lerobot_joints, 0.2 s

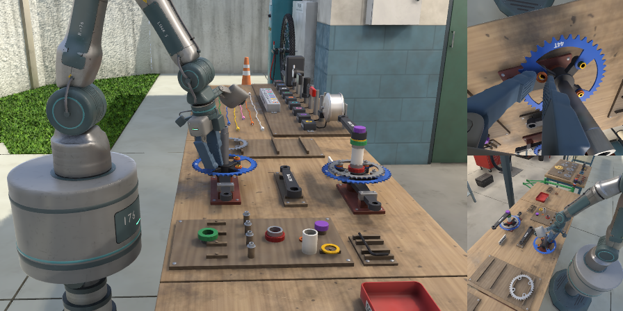R joints -10 8 142 21 21 4, 382 97 74, 15 16 -98, 19 96 18, 18. Torso joints 159. Base. Camera 756 -1114 513, -25 92 -32, 97 26 0
{"j1.pos": -10.5, "j2.pos": 8.1, "j3.pos": 141.9, "j4.pos": 20.5, "j5.pos": 20.9, "j6.pos": 3.7, "grip.pos": 20, "t1.pos": 158.6, "forward.pos": 0.0, "left.pos": 0.0, "turn_left.pos": 0.0}

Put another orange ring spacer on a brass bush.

{"j1.pos": -10.6, "j2.pos": 8.5, "j3.pos": 142.0, "j4.pos": 20.9, "j5.pos": 20.5, "j6.pos": 3.3, "grip.pos": 17, "t1.pos": 158.6, "forward.pos": 0.0, "left.pos": 0.0, "turn_left.pos": 0.0}
